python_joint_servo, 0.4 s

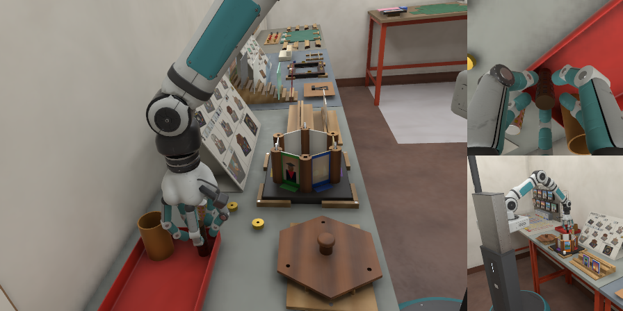R joints 11 53 84 0 42 12, 658 -117 70, 0 -1 -100, 92 -38 0, 41, tips 0 -28 147, 27 -9 147, 17 23 147, -16 23 147, -27 -9 147. Torso joints 749. Base. Camera 617 399 502, -8 -87 -48, -98 16 -12
arm.servo_j([0.192, 0.930, 1.473, -0.007, 0.737, 0.208])
arm.gripper.move(0.041)
arm.move_thumb(0.000, -0.028, 0.147)
arm.move_index(0.027, -0.009, 0.147)
arm.move_middle(0.017, 0.023, 0.147)
arm.move_ring(-0.016, 0.023, 0.147)
arm.move_little(-0.027, -0.009, 0.147)
torso.move(0.749)
base.move(0.000, 0.000, 0.000)

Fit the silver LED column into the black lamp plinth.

arm.servo_j([0.217, 0.846, 1.490, -0.003, 0.806, 0.115])
arm.gripper.move(0.040)
arm.move_thumb(0.000, -0.028, 0.146)
arm.move_index(0.026, -0.009, 0.147)
arm.move_middle(0.017, 0.024, 0.146)
arm.move_little(-0.026, -0.009, 0.147)
